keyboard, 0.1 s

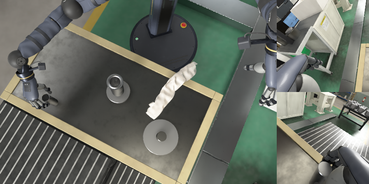R -413 1004 215, 30 95 -7, -12 -3 -99, 42, tips 15 19 124, 21 75 125, 4 77 125, -13 76 122, -28 78 109. L 356 639 178, 0 100 0, -31 0 95, 96, tips 15 12 123, 21 -106 124, 4 -106 125, -13 -107 122, -28 -104 102. Camera 1093, 1 97 24, 100 -1 0

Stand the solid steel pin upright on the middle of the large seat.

R> f1 s1 x19 thumb 0 2 0 index 0 -2 0 middle 0 -2 0 ring 0 -4 0 little 0 -4 0
